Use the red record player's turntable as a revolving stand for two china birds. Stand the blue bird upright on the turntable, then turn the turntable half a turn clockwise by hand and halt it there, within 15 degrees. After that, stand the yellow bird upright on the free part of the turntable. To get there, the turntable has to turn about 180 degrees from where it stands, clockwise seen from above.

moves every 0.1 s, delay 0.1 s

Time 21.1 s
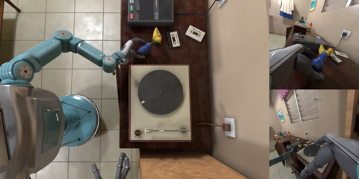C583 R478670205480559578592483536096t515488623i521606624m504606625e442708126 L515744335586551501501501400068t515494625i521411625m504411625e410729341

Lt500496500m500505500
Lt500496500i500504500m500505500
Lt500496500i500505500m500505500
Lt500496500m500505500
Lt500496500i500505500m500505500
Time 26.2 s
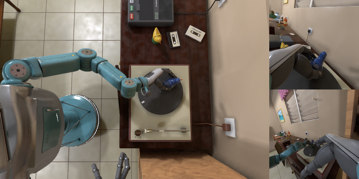C583 R478670205480559578592483536096t515488623i521606624m504606625e442708126 L546717285581551471467500406042t516483624i521425625m504428625e443720314

hold
L500500500
Lt501486498i499509499m500504499
Lt500496500i500503500m500501500
L499500501t500501500i500499500m500499500
Lt500501500i500499500m500499500
Lt500501500i500498500m500498500
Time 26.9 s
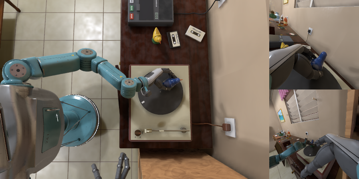C583 R478670205480559578592483536096t515488623i521606624m504606625e442708126 L545717285581551471467499406045t516485624i521424625m504427625e443720314

Lt500502500i500498500m500497500
Lt500506500i500494500m500492500
Lt500511500i500489500m500487500
Li500488500m500486500
hold
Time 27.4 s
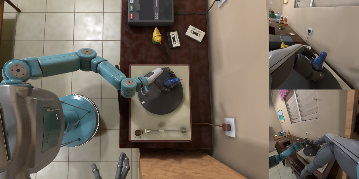C583 R478670205480559578592483536096t515488623i521606624m504606625e442708126 L545717285581551471467499406066t515494625i521414626m504414625e443720314

hold
L492494502
L483486506
L476475509500503501500
L473466508500506502500t500497500i500503500m500503500
